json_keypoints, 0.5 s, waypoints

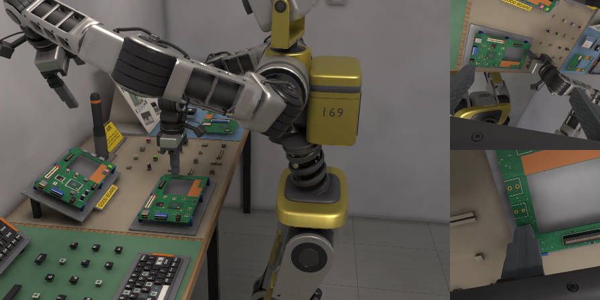R 352 -111 897, 0 0 -100, 0 100 0, 0. L 472 181 1243, -9 -54 -83, 16 -83 53, 110. Base. Camera -37 1197 1569, 17 -90 -41, -98 -18 -2
{"right": {"points": [351.0, -110.9, 1016.8, 351.6, -121.4, 896.8, 351.5, -101.4, 896.7]}, "left": {"points": [482.7, 245.7, 1343.5, 482.5, 126.3, 1277.6, 461.3, 234.7, 1209.2]}, "base": [0.0, 0.0, 0.000]}

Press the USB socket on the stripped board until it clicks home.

{"right": {"points": [358.6, -120.0, 1031.8, 358.2, -144.3, 911.8, 358.2, -96.3, 911.7]}, "left": {"points": [484.9, 245.4, 1343.3, 485.5, 125.9, 1277.4, 463.2, 234.2, 1209.0]}, "base": [0.1, 0.1, 0.000]}
